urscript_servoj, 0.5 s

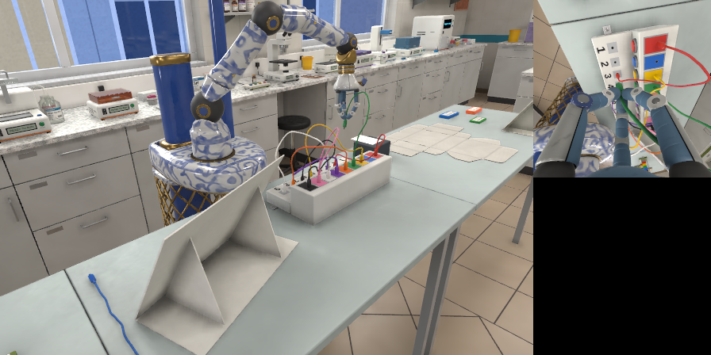R joints -44 34 33 85 -28 71 121, 299 443 245, 13 -9 -99, 78 -61 15, 3, tips 0 -11 146, 7 4 147, -7 4 146. Torso joints 582. Base. Camera 1071 -592 593, -70 58 -42, 65 76 -4
servoj([-0.7597, 0.5876, 0.5801, 1.4781, -0.4843, 1.2454, 2.1099])
rq_move(250)
set_thumb([0.000, -0.011, 0.146])
set_index([0.007, 0.004, 0.147])
set_middle([-0.007, 0.004, 0.146])
set_torso([0.582])
set_base([0.000, 0.000, 0.0000])

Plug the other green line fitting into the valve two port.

servoj([-0.7557, 0.6816, 0.5192, 1.6733, -0.5821, 0.9097, 2.2053])
rq_move(254)
set_thumb([0.000, -0.009, 0.146])
set_index([0.007, 0.002, 0.146])
set_middle([-0.005, 0.002, 0.145])
set_torso([0.584])
